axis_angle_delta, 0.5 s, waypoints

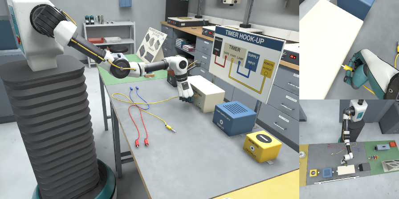R 597 -421 31, 37 37 -85, -24 -85 -47, 3, tips 18 32 106, 19 55 108, 6 45 62, -10 43 55, -22 42 50. Base. Camera -202 -1123 567, 54 71 -46, 80 -60 1

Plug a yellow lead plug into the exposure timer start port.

position: 1.8 -0.3 0.3; rotation: 0.04 -0.34 -0.94 1.6; gripper: 0.0; thumb: 0.2 1.5 -0.8; index: 0.4 -2.0 -1.5; middle: 0.0 0.0 0.0; ring: 0.0 -0.1 0.0; little: 0.1 0.0 0.0
